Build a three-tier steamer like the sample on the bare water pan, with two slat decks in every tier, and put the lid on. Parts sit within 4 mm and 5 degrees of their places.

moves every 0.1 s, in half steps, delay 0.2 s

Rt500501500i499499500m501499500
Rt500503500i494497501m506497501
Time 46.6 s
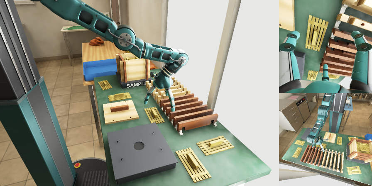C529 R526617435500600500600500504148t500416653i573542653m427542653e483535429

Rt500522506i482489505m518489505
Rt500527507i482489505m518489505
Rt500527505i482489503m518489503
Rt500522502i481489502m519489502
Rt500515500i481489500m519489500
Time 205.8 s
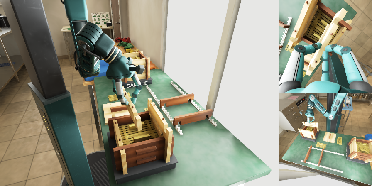C529 R484580374512598482405506469008t500479652i507504647m493504647e441565428

R472522472493504504500
R490508491
hold
hold
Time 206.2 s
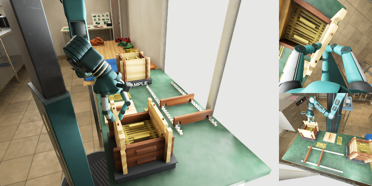C529 R475587365507597477404500473008t500479652i507504647m493504647e438565427

hold
R500506498498500500500
R499512498496500499500
R498512500
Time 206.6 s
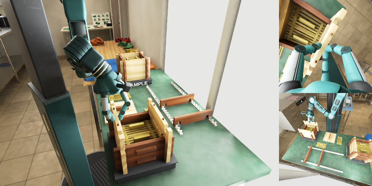C529 R475587365506597477404500473007t500479652i507504647m493504647e438565428

R500512500
R500512500
R500514500
hold
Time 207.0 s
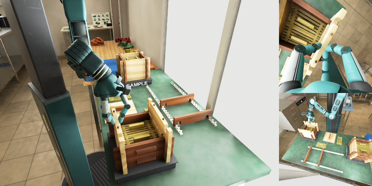C529 R474590364507597475404500473007t500479652i507504647m493504647e437565429

hold
Rt500509495i504502500m496502500
Rt500488499i507504499m493504499
Rt500487499i507504499m493504499
Rt500486499i507504499m493504499
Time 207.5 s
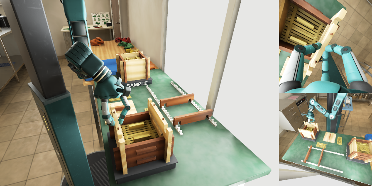C529 R474591364507597475404500473008t500479652i507504647m493504647e437566430

Rt500496501i507504503m493504503
Rt500504501i503502504m497502504
Rt500507502i498499503m502499503
Ri497498502m503498502
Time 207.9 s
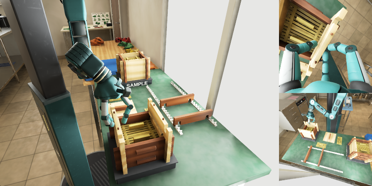C529 R474592364507597476404500473030t500465651i515509646m485509646e437566430

Ri499499503m501499503
R500500500t500501500
hold
hold
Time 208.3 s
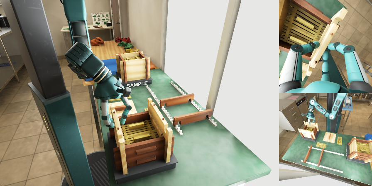C529 R474592364507597476404500473025t500472653i515509651m485509651e437566430

R500482500
R506460501502500500500
R533446508508500500500
R565444519517500498500
R591458540519496499500
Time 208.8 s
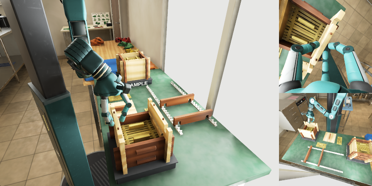C529 R475587364507597476404500473026t500472652i516509652m484509652e438565428

R603476559518490501500
R602492576514482502500
R597500582510474502500
R591510589507466504500
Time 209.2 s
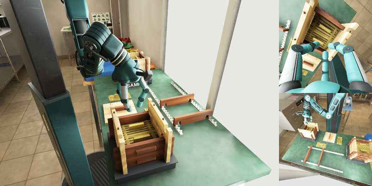C529 R493579373507599488405503470026t500472652i516509652m484509652e447562421

R588516591507458506500
R582526591505450505500
R577536594503444505500
R572546597501440502500
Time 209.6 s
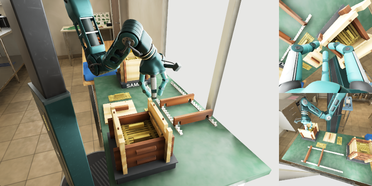C529 R513580392505600496415502448026t500472652i516509652m484509652e457560424

R568550598501436502500
R562554596501434502500
R560558596502434500500
R558562595503436497500
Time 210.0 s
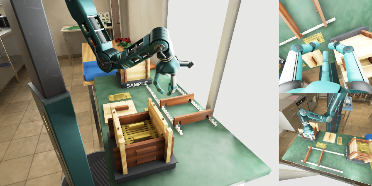C529 R527588410502600498440500420026t500472652i516509652m484509652e466558430

R556562595501438494500
R552564594502442492500
R549564591501446490500
R540554576502456486500
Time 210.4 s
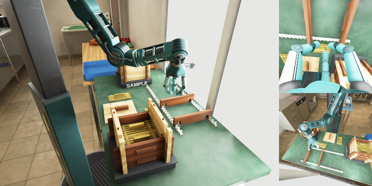C529 R542603434502600500491500400026t500472652i516509652m484509652e477554437

R531540557502466486500
R517522531501480490500
R506506510501494496500
hold
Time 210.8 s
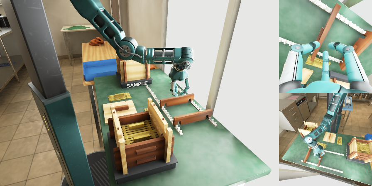C529 R551615451510599503525500403026t500472652i516509652m484509652e485549443

hold
hold
hold
R499514498
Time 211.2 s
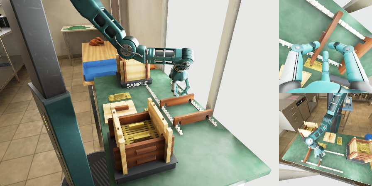C529 R552616452512599503528500404026t500472652i516509652m484509652e486549443

R499528498
R500530498
R500526498
R500520498
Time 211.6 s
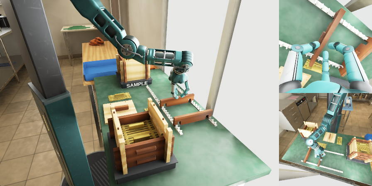C529 R552620452511599503528500404026t500472652i516509652m484509652e486548443

R500514500
hold
hold
R500500500
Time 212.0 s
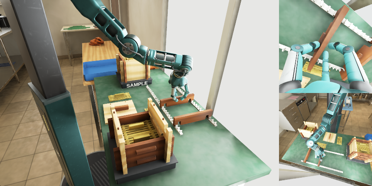C529 R552624452511599503528500404026t500472652i516509652m484509652e488547443

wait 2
Rt500510500i492496500m508495499
Rt500517497i484491491m516491491
Rt500525489i484491491m516491491
Rt500510499i485491490m515491490
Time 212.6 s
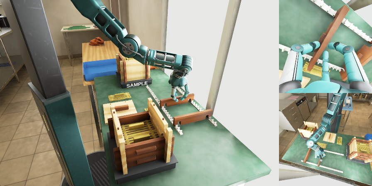C529 R552624452512599503528500404023t500474652i515508653m486508652e488547443

Rt500522491i485491489m515492489
Rt500528483
Rt500529481i487492490m513492490
hold
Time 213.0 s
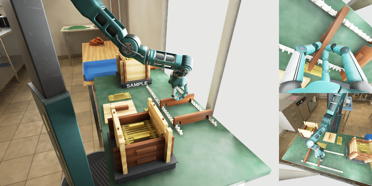C529 R552624452511599503528500404007t500478654i506504649m494504648e488547443

hold
Rt500528483
Rm513492491
Ri487492491m513492491
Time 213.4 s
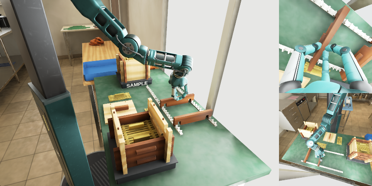C529 R552624452511599503528500404007t500479652i506504649m494504648e488547443

R500496500
R500478500
R499458498499498498500
R488450482489482487500
R476448465477466476500
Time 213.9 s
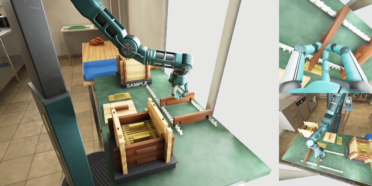C529 R552620452512599503528500404007t500479652i506504649m494504648e487547443

R464462447465454466500
R456488429455444458500
R445498416449438456500
R437488408441436462500
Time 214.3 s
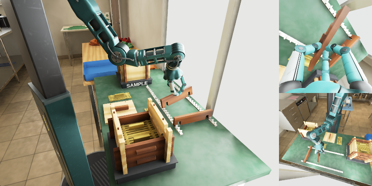C529 R547611442533594490550474417007t500479652i506504649m494504648e474556444

R434464409435436473500
R434438417429436486500
R438418428426438498500
R441408440424442507500
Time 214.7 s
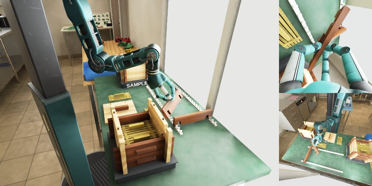C529 R534605423563574477567433468007t500479652i506504649m494504648e450566447

R447398447422446515500
R450392454422448521500
R453388457426450531500
R458386456432452547500
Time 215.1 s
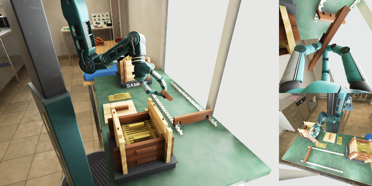C529 R523587411571564470571435529007t500479652i506504649m494504648e438568449

R465392450446456558500
R474406440461462564500
R479426427473464567500
R481462404488458571500
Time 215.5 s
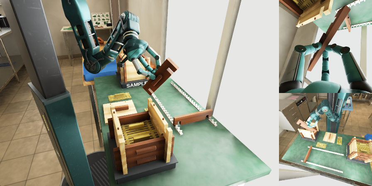C529 R512561400560572464561489578007t500479652i506504649m494504648e444567448

R482498386502450573500
R481528380511444571500
R483548382514440566500
R485566391515440555500
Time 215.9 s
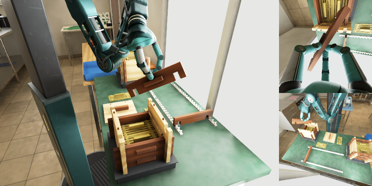C529 R508556379526593475528518594007t500479652i506504649m494504648e464560433

R483576405516446543500
R480572431517460531500
R480560456515472520500
R488536481508486508500
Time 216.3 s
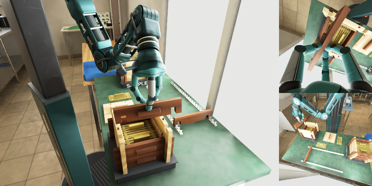C529 R503571357494600492482506598007t500479652i506504649m494504648e465554418

hold
hold
hold
hold
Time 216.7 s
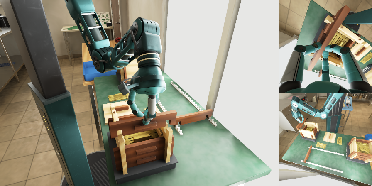C529 R500577353488599497473499596007t500479652i506504649m494504648e464553414

hold
R500502500
R500506500
R501512502
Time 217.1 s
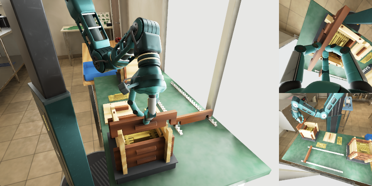C529 R500577353489599497473500596007t500479652i506504649m494504648e464553415

R501522502
R500528500
R500526500
R500522500
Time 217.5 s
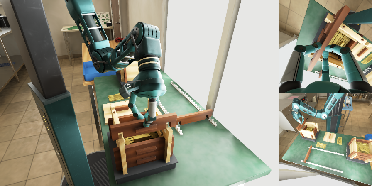C529 R501581354489599497473500596007t500479652i506504649m494504648e463554415

R500518500
R500516500
R500522502
R500526502
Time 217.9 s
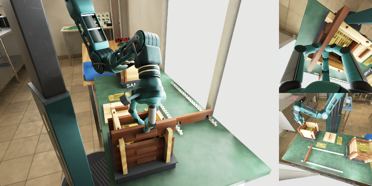C529 R501585353489599497473500596007t500479652i506504649m494504648e462555417

R500524500
R500520500
hold
hold
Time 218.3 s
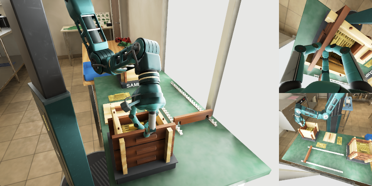C529 R501590353489599497473500596007t500479652i506504649m494504648e461556418

Rt500508495i504502500m496502500
Rt500488499i507504499m493504499
Rt500486499i507504499m493504499
Rt500484500i507504499m493504499
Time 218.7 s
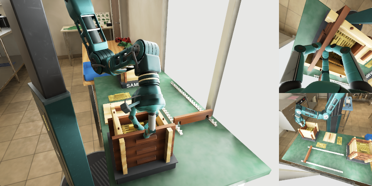C529 R501591354489599497473500596009t500478652i507504648m493504648e461556418

R500500500t500496501i508504503m492504503
Rt500505501i504502504m496502504
Rt500508501i500500503m501500503
Rt500506501i498499503m502499503
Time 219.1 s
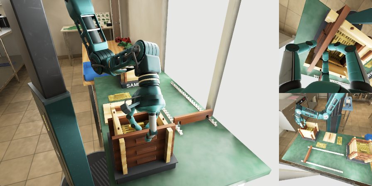C529 R501591354489599497473500596032t500465652i516509649m484509648e461556419

Rt500503500
hold
hold
hold
R500480500
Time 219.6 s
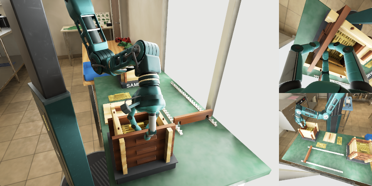C529 R501591354489599497473500596025t500472652i515509653m484509652e461556418

R503460503
R522450518500500494500
R546452539499500489500
R564466558499500489500
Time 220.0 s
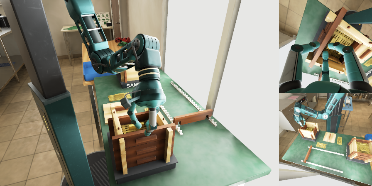C529 R501586354489599497473500596025t500473652i515509653m485509652e462556418

R577484571500500492500
R585508579502500492500
R586530584503500495500
R584544585505500495500
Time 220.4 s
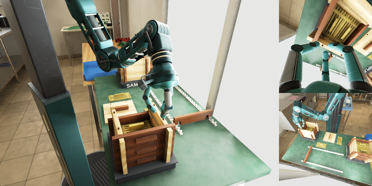C529 R516580367497600496473503596025t500473652i515509653m485509652e467555421

R580550584
R576556583503498497500
R576560583503498497500
R574564583503500495500
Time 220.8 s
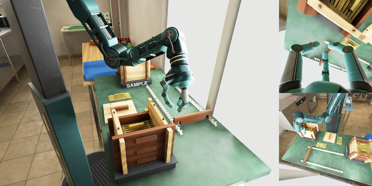C529 R532588383500600498473501596025t500473652i515509653m485509652e473554430

R572566582504500493500
R569568579504498491500
R565566576502498490500
R555556566503500488500
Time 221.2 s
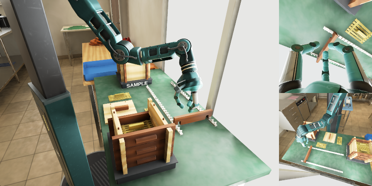C529 R551604404503600501472500596025t500473652i515509653m485509652e479552437

R543542550503500486500
R524524527
hold
hold
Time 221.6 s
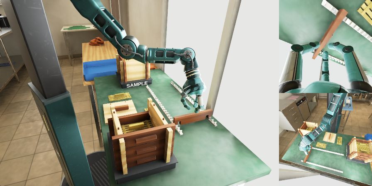C529 R562615417510599503472500596025t500473652i515509653m485509652e486548442

hold
hold
hold
R500516500
R500530500
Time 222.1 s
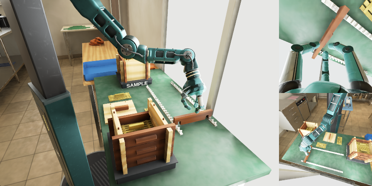C529 R562616417511599503472500596025t500473652i515509653m485509652e486548443

R500530500
R500526500
R498520500
R500514500
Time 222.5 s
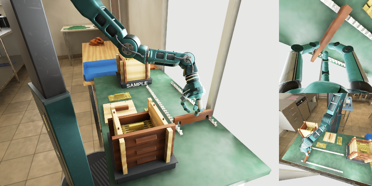C529 R562620417511599503472500596025t500473652i515509653m485509652e487547442

hold
hold
hold
Rt500511502i485491492m515492493
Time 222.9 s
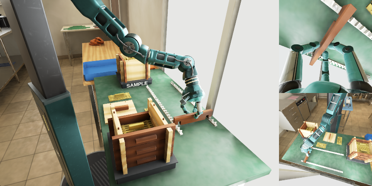C529 R562624417511599503472500596025t500473652i515509653m485509652e489546442

Rt500521493i484491491m516491491
Rt500528484i485491490m515491490
Rt500529483i485492489m515492489
hold
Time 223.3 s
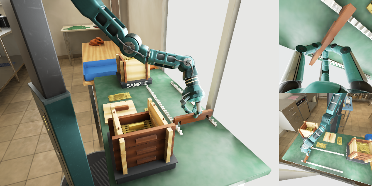C529 R562624417511599503472500596009t500478654i507504649m493504649e489546442

hold
hold
hold
hold
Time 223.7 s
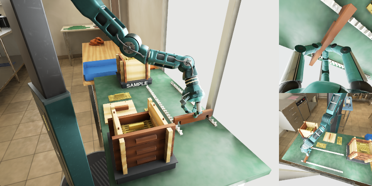C529 R562624417511599503472500596008t500479652i507504648m493504648e489546442

R500478500
R498454500
R483430496498500508500
R468414488496500517500
R455400482495500521500
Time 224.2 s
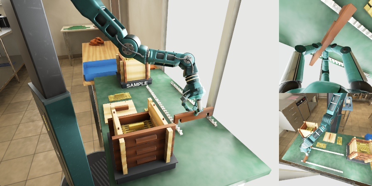C529 R562619417511599503472500596008t500479652i507504648m493504648e487548442

R446392478494500523500
R436392475494500523500
R431396472495500521500
R417408469495502513500
